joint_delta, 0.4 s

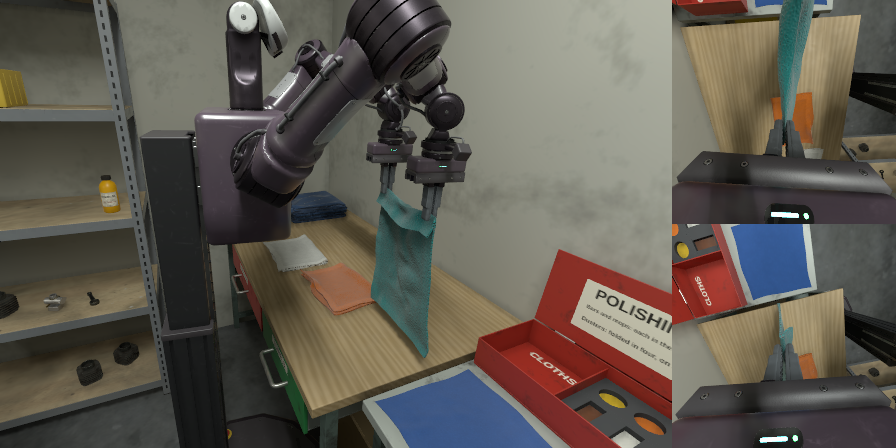R joints 151 42 -129 118 -77 40 65, 408 -207 1213, -1 0 -100, -100 0 1, 4. L joints 140 15 -113 106 -68 44 90, 411 16 1213, 0 0 -100, -100 1 0, 4. Torso joints 819. Base. Camera 9 -819 1441, 28 90 -34, 96 -29 3

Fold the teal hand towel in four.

R509510502513496500505496 L504501508509499500508496 B481482523
